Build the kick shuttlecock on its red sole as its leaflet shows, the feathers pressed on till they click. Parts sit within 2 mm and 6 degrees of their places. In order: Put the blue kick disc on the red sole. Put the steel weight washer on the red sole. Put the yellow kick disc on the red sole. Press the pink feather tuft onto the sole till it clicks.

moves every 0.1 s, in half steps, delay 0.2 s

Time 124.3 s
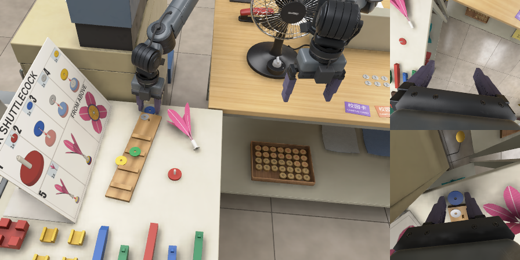C551 R474731452500600500598500483046e517637523 L576660405500600500600500508094e619630479

hold
R500502500500500500486
hold
hold
hold
hold
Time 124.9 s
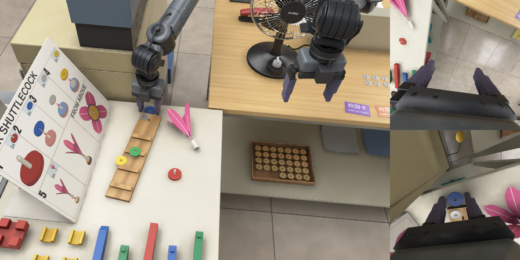C551 R474731452500600500598500483042e517637522 L576660405500600500600500508094e619630479

hold
R500490500500500500493
R500470500500500500504
R504450492
R510438477
R518448452
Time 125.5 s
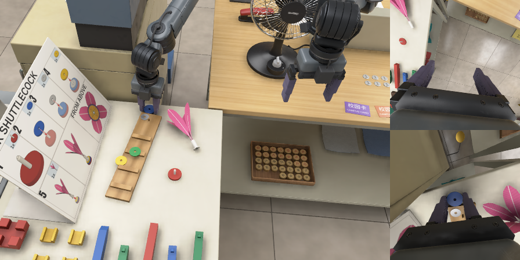C551 R474728452500600500598500483037e518637523 L576660405500600500600500508094e619631479

R529470424
R537486405
R538492399
R539494401
R539494401
